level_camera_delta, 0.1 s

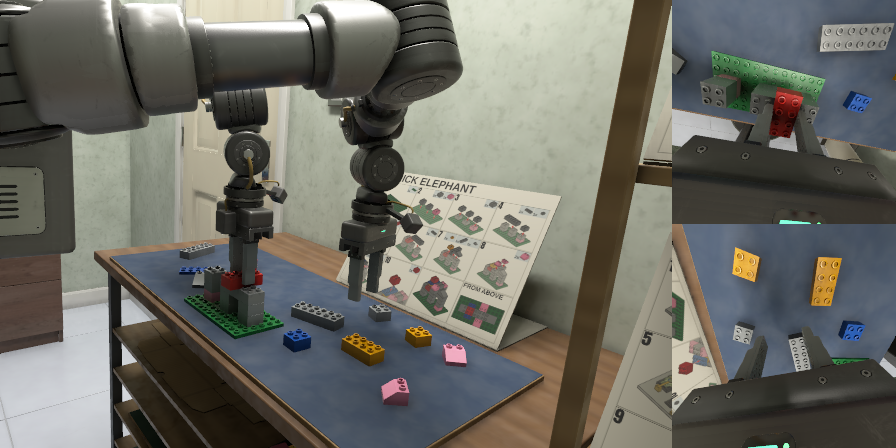R 68 259 754, -1 100 0, -56 0 -83, 50. L -143 253 768, 1 100 0, 66 0 -75, 31. Base. Camera 1127, 2 19 98, 100 -8 0

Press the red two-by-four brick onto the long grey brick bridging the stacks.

R501500500 L500501500500500500510 B500500500
